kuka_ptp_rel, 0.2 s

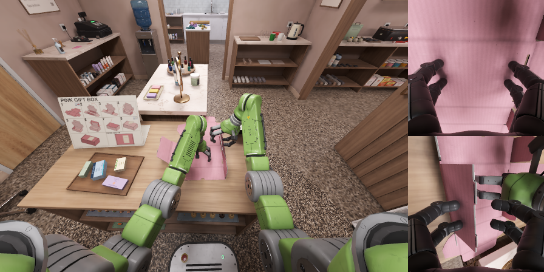R joints 0 15 59 47 137 162 32, 573 -84 127, 0 44 -90, -1 90 44, 45, tips 18 -31 131, 18 30 131, -18 31 131, -18 -30 130. L joints -20 10 59 38 128 137 58, 551 24 17, 0 0 -100, 0 100 0, 106, tips 18 61 147, 18 -61 147, -18 -61 146, -18 61 147. Torso joints 615. Base. Camera 110 -1 662, 69 -1 -73, -2 -100 0

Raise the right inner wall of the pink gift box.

R: PTP_REL {A1 2.46, A2 -0.97, A3 5.90, A4 -6.92, A5 -6.20, A6 0.83, A7 -6.29}
R: GRIP(44.9)
L: GRIP(112.4)
